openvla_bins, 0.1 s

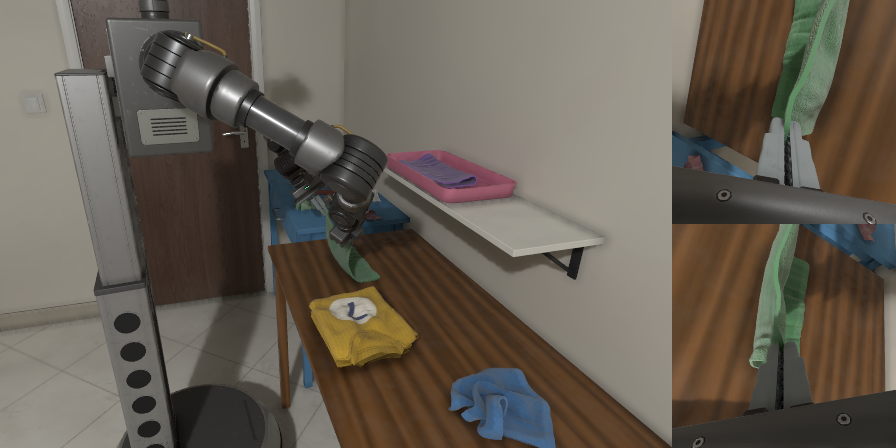R 40 44 1303, 7 40 91, 63 -73 28, 3. L -40 -44 1513, 58 78 22, -80 60 -4, 3. Base. Camera 699, 1 -93 -38

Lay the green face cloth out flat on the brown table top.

122 134 128 127 126 122 8 123 134 128 128 129 126 8 128 128 128
